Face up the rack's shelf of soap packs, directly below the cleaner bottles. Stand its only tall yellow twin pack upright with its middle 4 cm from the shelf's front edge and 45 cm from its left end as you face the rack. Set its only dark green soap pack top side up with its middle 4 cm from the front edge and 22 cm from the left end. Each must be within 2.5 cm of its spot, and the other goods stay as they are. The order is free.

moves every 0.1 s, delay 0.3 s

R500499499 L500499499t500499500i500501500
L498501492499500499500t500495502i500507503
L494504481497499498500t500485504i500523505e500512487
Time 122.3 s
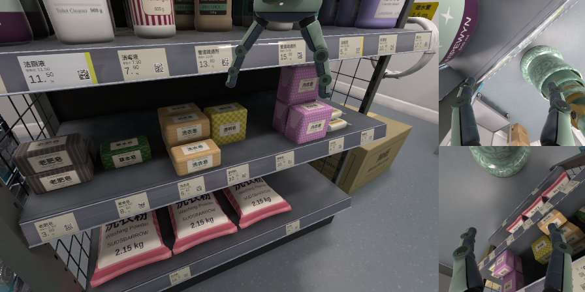C533 R517515306500600500407500537083t500451596i500549597e574477279 L437497309500600500593500463083t500550596i500451597e399474262

L489507468494498497500t500496499i500504499e499517474
L486511458493497495500t500500498i500498497e500518459
L485518455494495494500t500503497i500493496
R501499499 L487527457496494493500t500498499i500500498
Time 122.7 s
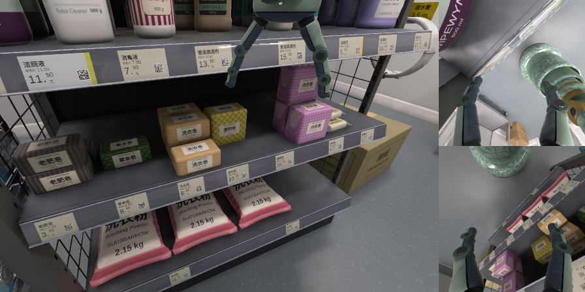C533 R517515306500600500407500537083t500451596i500549597e574477279 L435498303502600496593497464067t500540599i500463600e399477259

L492537468500491492500t500495500i500503500
L498546480505489492500
L501550490509488492500t500484500i500522500
L503551495510488492500t500497500i500504500
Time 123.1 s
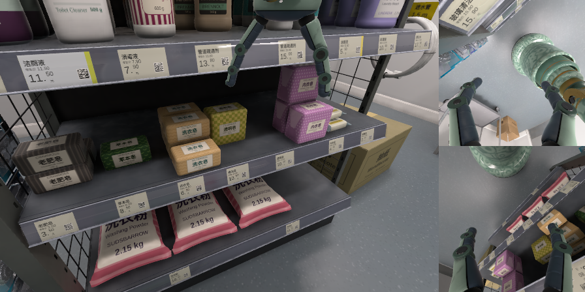C533 R517515306500600500407500537083t500451596i500549597e574477280 L429508286513599490595485472071t500541596i500460597e401485238

L505550499511487493500i500501499
L506548502511487494500t500504499i500495499
L508542508511488497500t500499500i500501500
L510536515512488501500t500492500i500515499
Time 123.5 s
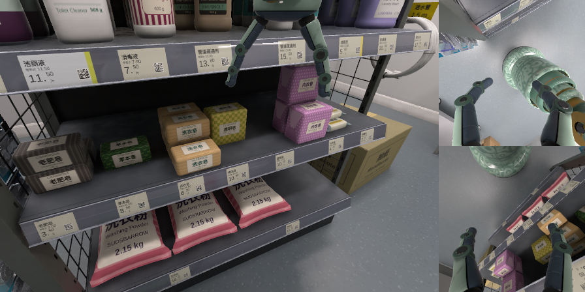C533 R517515306500600500407500537083t500451596i500549597e574477280 L430529282525597505596476487051t500532597i500470598e411496219

L512527521512488505500t500499500i500499500
L513517525511489508500i500496500
L513511528511491510500
L513509529511491511500
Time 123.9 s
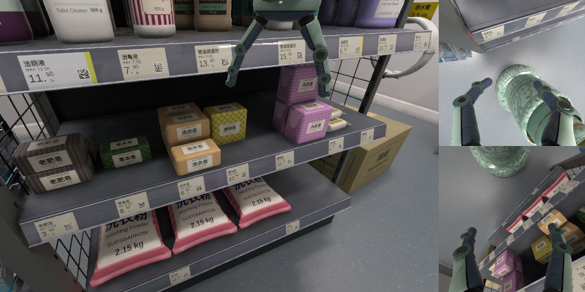C533 R517515306500600500407500537083t500451596i500549597e574477280 L434547288524593526597475500045t500530597i500474597e423507213

L514508529511491511500
L514507529511491511500
L513508529512491511500
L513508529513491510500
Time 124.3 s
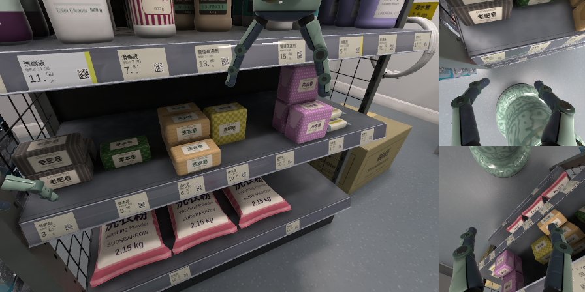C533 R517515306500600500407500537083t500451596i500549597e574477280 L439552300506590543599488511055t500533596i500468597e430518218

L513508529513492510500
L513509529513492510500
L512507530513492509500e531514520
L512504533514493507500e528512522
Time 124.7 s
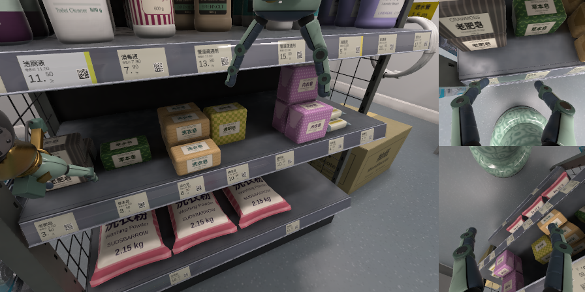C533 R517515306500600500407500537083t500450596i500549597e574477280 L445556313487581558597499523055t500533596i500467597e441528225

L511501536515494505500e526510525
L510497537515495503500e524509527
L508495534513497502500e519506526
L506496527511498501500e514504522
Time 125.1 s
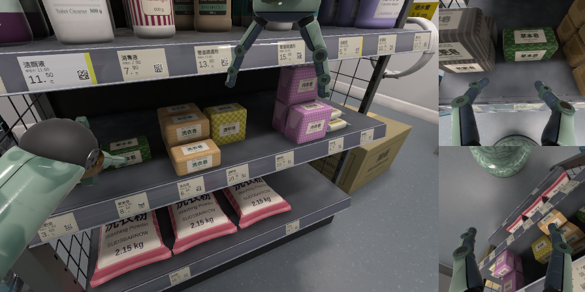C533 R517515306500600500407500537083t500451596i500549597e574477280 L450559328471565570594505534055t500533596i500467597e454535233

L503497517507498500500
L501498506503499500500
hold
L500499499
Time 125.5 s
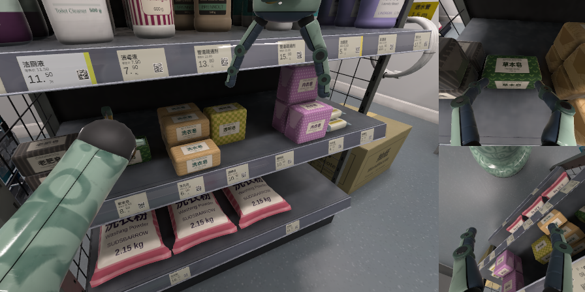C533 R517515306500600500407500537083t500451596i500549597e574477279 L453557341466551579592501539055t500533596i500467597e462537243

hold
Le495499502
Le487499502
Le483499503
L496499507
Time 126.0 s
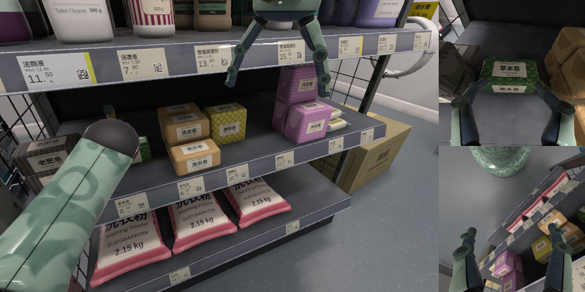C533 R517515306500600500407500537083t500450596i500549597e574477280 L453557342466550580592500539055t500533596i500467597e464538245

L491499518500499500500
L486500529500498500500
L482500536500498500500
L483505534498499499500
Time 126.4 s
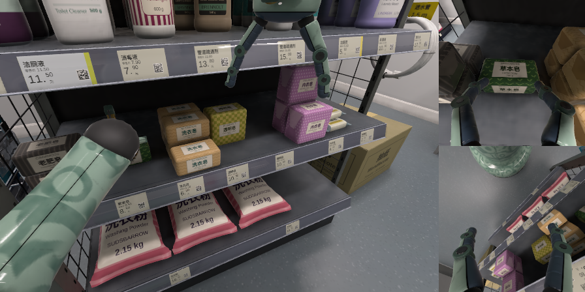C533 R517515306500600500407500537083t500451596i500549597e574477280 L452557344466550580592500539055t500533596i500467597e458537247

L486511528495499497500
L490514522494499497500
L492514516495500497500
L498509505496500498500
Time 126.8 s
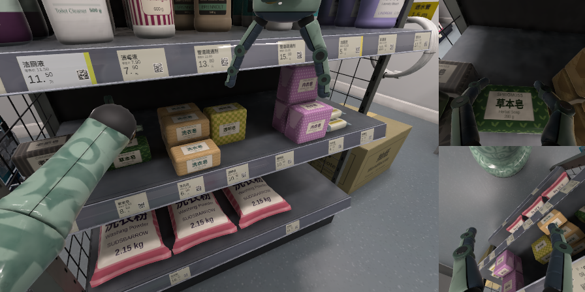C533 R517515306500600500407500537083t500451596i500549597e574477279 L445558357464551578591500541055t500533596i500467597e456536260

L505503492
L514500482500501500500
L519499477
L523499474500502500500e508506477
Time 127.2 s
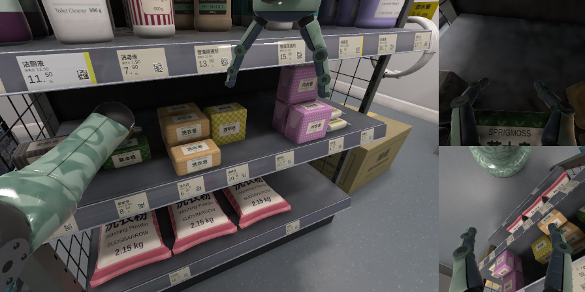C533 R517515306500600500407500537083t500450596i500549597e574477279 L442564364466559573591500542055t500533596i500467597e455534269

L524499474e508504477
L521499477500501500500
L518499480i500500499
L512493487503501501500
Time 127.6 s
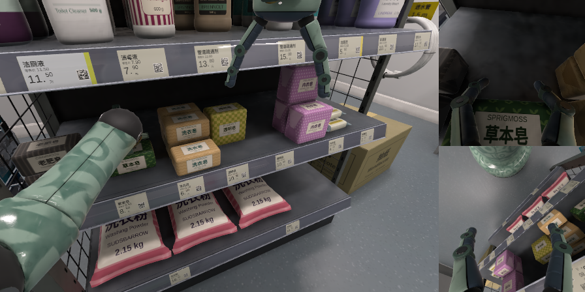C533 R517515306500600500407500537083t500451596i500549597e574477279 L449564356467559574591500540055t500533596i500467597e458537261

L505485495506501503500
L504479491508500504500
L508479480508500504500
L513481468508500503500i500500501e509499467
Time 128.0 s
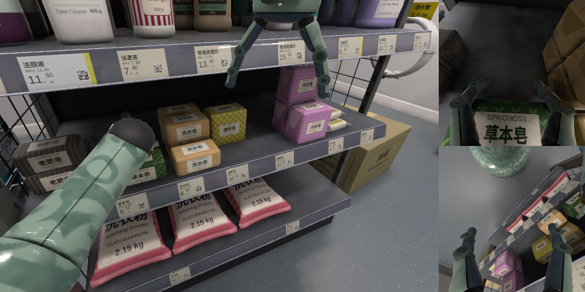C533 R517515306500600500407500537083t500450596i500549597e573477279 L457564348468558575592500539055t500533596i500467596e462538253

L516486461507500502500e511496461
L515490465505500502500e508494466
L511493473503500502500e504494476
R500500499 L506496484e503497487
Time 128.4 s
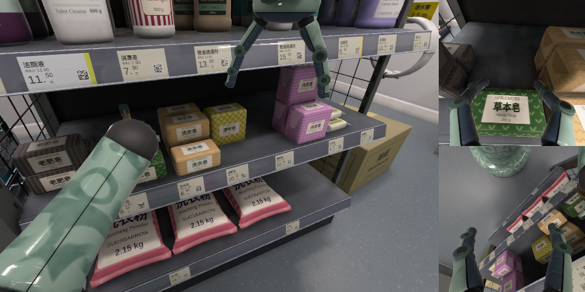C533 R517515306500600500407500537083t500450596i500549597e573477279 L460555340466547581592500539055t500533596i500467596e464538243

L503498494e502499496
L501499499e501500501
Le500500502
hold
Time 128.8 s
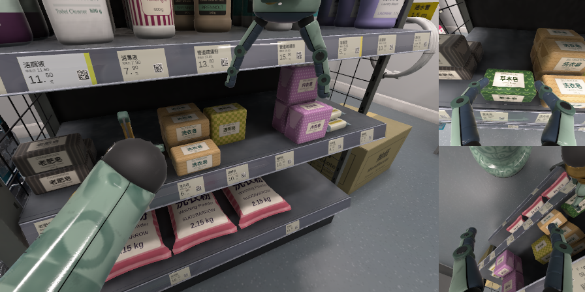C533 R517515306500600500407500537083t500450596i500549597e573477280 L465552329465543583592500539055t500533596i500467597e467535231

hold
R501498499 L509496504502500500500
R503497499 L519493510503500501500e508504514
R505495499 L529492517504500502500e507505523
R506494498 L536490521505500502500e510505529
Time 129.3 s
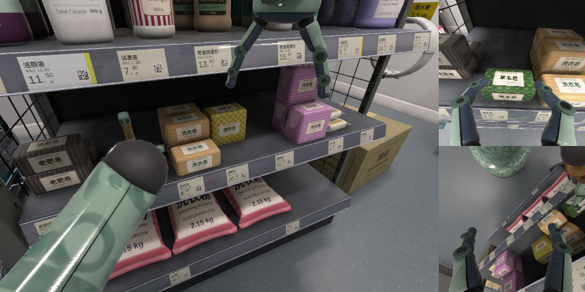C533 R517515306500600500407500537083t500450596i500549597e574477280 L465552329465543583592500539055t500533596i500467597e467535231

R508493498 L540491524505500502500e514504534
R510492499 L541493525504500502500e517502536
R511491499 L541495526e519499538
R511491498 L541497527502500500500e522495538
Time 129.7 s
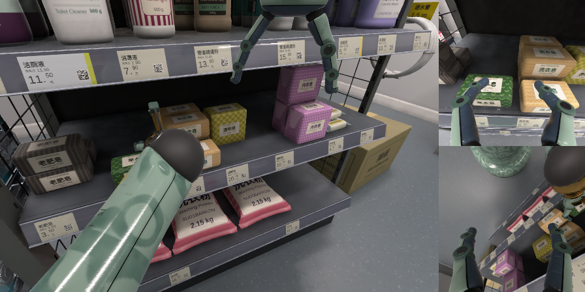C533 R519513306500600500407500537083t500450596i500549597e575476279 L477549335464537586592500539055t500533596i500467597e471537239

R510491498 L540498528e526492538
R510491498 L538498530501500500500e527488539
R509492498 L531498534
R507493499 L523499536
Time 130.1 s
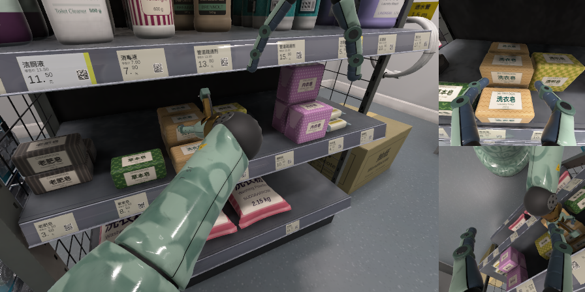C533 R523510305500600500407500537083t500450596i500549597e579475277 L494547347463532587592500539055t500533596i500467597e479536254

R505495499 L515499530
R503496499 L510499521
L504499510
L501499503
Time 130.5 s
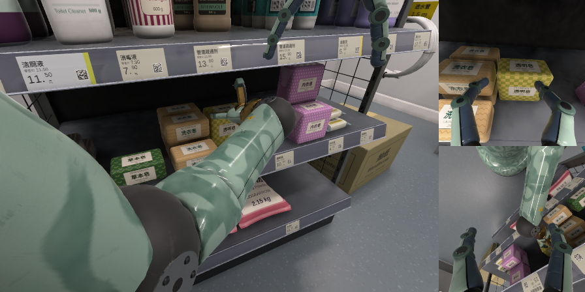C533 R527507305500600500407500537083t500450596i500549597e581473275 L508547361463531587592500539055t500533596i500467597e489530271

hold
hold
hold
hold
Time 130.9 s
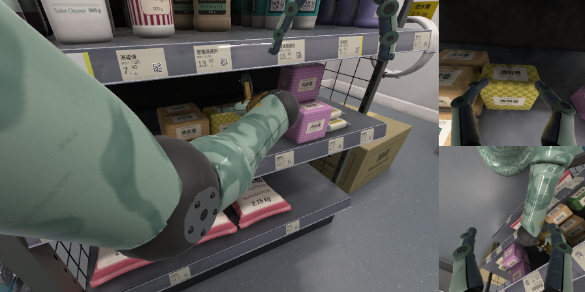C533 R528506305500600500407500537083t500450596i500549597e582473275 L510547367463531587592500539055t500533596i500467597e491527277

hold
R499499498 L499498498
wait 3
L494499510501502500500
L488498522501505499500
L484499531500506497500
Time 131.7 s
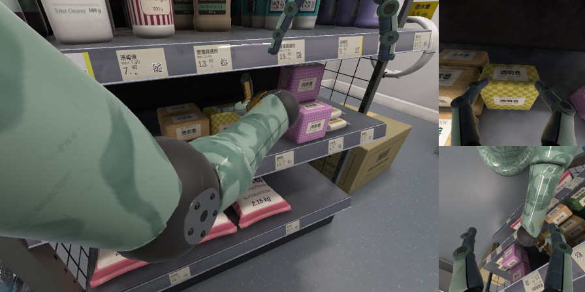C533 R528506305500600500407500537083t500450596i500549597e582473275 L510546367463531587592500539055t500533596i500467597e491527277

L483501534499507496500
L486505529496505496500
L489509521493502496500
L492510514492501496500
